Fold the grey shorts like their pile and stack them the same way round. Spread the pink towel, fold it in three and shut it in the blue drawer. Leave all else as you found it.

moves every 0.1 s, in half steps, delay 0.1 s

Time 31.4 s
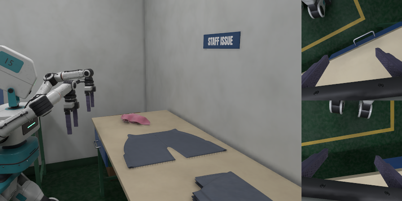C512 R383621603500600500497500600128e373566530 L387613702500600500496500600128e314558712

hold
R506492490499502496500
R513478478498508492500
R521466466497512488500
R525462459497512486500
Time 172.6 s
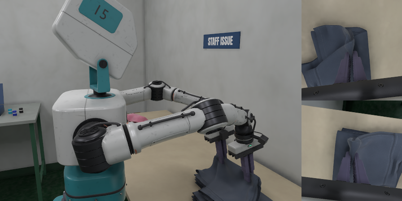C512 R598632475520598508409522465008e539548413 L583632514520598508591479535008e507554549

R520528508501500496500 L520528508501500496500
R520526508503500493500 L518528508501500496500
R518526506 L518526506503500495500
R514526505501500496500 L516526507503500495500
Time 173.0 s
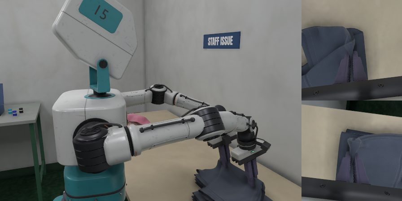C512 R603639477524597509410526466008e539556417 L588640516524597509591475534008e509559546

R514524505501500496500 L514522505501500496500
L505514503
R502504501
L500500500
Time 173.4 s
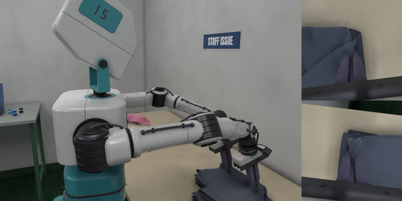C512 R605643478526596510410527466008e538559418 L591643517526596510590473534008e509561546

hold
hold
hold
R507498503501500498540 L505500503501500498540
R514498505503500495540 L512498506501500496540
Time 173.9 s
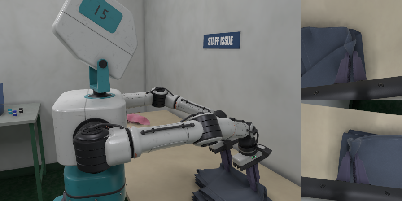C512 R605644478526596510410528466008e538559419 L591643517526596510590472534008e509561546

R516498507503500493540 L516498507503500493540
R516498507503500493540 L518498506503500493540e501494496
R516498507503500493520 L515498505503500493540
R515498505 L515498505501500496528
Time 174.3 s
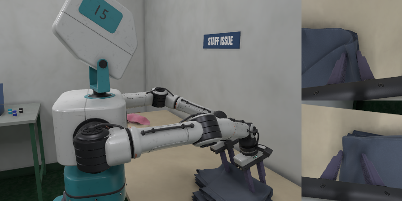C512 R609643479530595512412533467048e538560419 L594643518530595511589468533047e510560545

R509500502501500498500 L509500502501500498500
R502498501 L502496501
R500484500 L500482500500500500500
R498468500498500500500 L500468500
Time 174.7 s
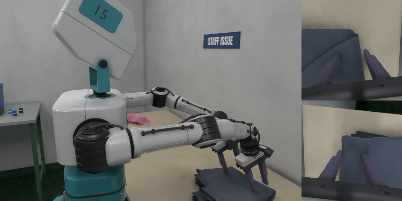C512 R611642480532594512412534467065e538560419 L596642519532594512588466533066e510560545

R498458499499500502500 L498460500499500502500
R496456499 L496456499
R495454497499500504500 L496454499499500502500
R493452497497500505500 L493452497499500504500
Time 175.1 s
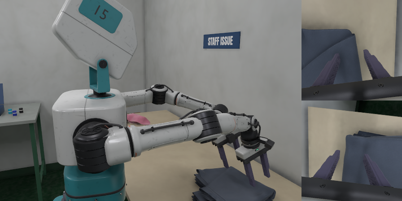C512 R610633479531594512412533467065e538555419 L595633519531594511588467533066e509556546

R491450498497500505500 L491450496497500507500
R486452495497500507500 L486452493497500507500e499470496
R480452492498500509500 L479452490498500509500
R473450490496500509500 L473452490496500509500
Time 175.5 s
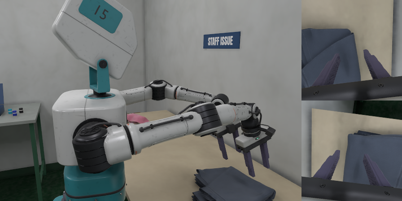C512 R607622479526596510410528466065e537549418 L593622518526596510590472534066e508549546

R466450487496500511500 L466452487496500511500
R462454486496500511500 L462452486496500511500
R461458484496500511500 L462456486496500511500
R459458485494500512500 L462458486494500512500
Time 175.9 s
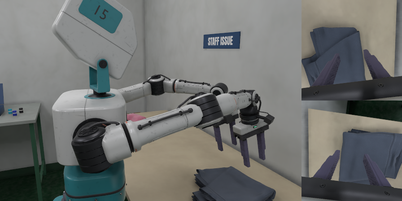C512 R600611476519598507408520465065e537542414 L585611515519598507592480534066e507545547

R461460484494500512500 L462462486496500511500
R462464486496500511500e493470487 L462464486496500511500
R462468486496500509500 L461468484496500509500e493480504
R463472484496500509500 L464470486498498509500e489480505
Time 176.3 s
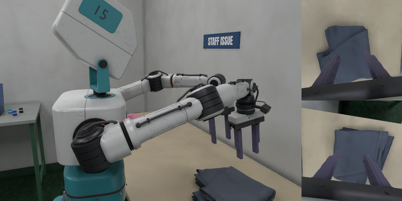C512 R592604473512599505407513465065e536537412 L577604512512599504593488535066e505542548

R464474486498500509500 L464474488498498509500e491484504
R464478486497500507500 L466478485497500507500e491486506
R466480487497500507500 L466482487497500507500
R471484490497500507500 L471484490497500507500
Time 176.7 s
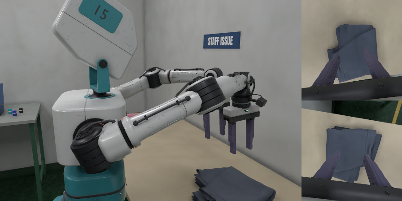C512 R583597469506600502407506464065e535531407 L568597508506600502593494535066e503537550

R486490493 L484490493
R495498497
hold
hold
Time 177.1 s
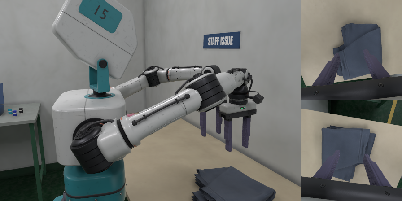C512 R580595468503600501407504465065e535530405 L565595507503600501593496536066e502537550

hold
B499500503
B499500509
B498500515
R500500502 B497500520
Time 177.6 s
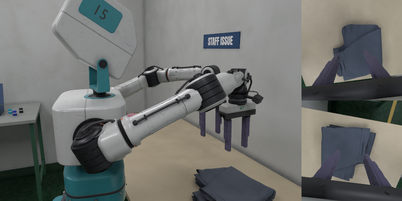C512 R580596470503600501407503463065e535530407 L565595509503600501593497537066e501537551

R500500502 L499500502 B495500526
B494500532
R499500502 B494500538
B493500543
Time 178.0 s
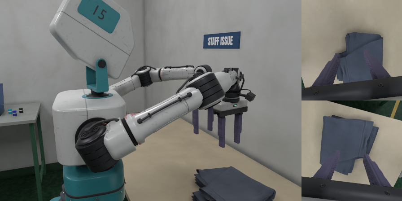C512 R575596482503600501411503455065e537530417 L556595520503600502589496545066e486537556

B492499548
L498500500 B491499553
R498498500 B491499558
B490500562
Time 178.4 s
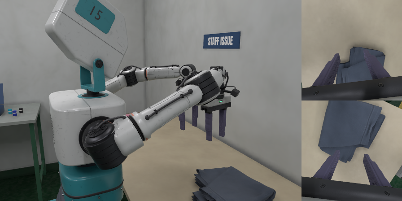C512 R564596502503600502419503441065e537530432 L540596536503600502581496559066e464537561

B489500565
B489499569
B488499572
L500500500 B488499575
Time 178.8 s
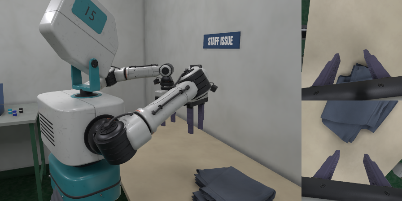C512 R545595525502600502433503426065e533530452 L514596553503600502567496574066e435537562

B488499577
B487499579
R500500500 B486499581
B487499582
